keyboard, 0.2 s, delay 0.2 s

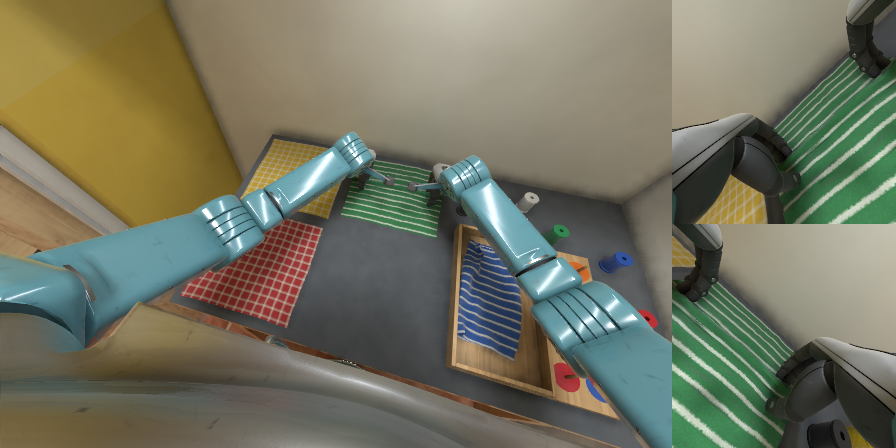R 255 570 445, 0 100 3, 28 -3 96, 30, tips 15 25 124, 21 69 125, 4 69 125. L 77 570 497, 1 100 2, -28 3 -96, 25, tips 15 -28 124, 21 -68 125, 4 -68 125. Base. Camera 1366, 0 85 53, 100 0 0

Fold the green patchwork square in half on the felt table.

R> z2 thumb 0 2 0 L> z6
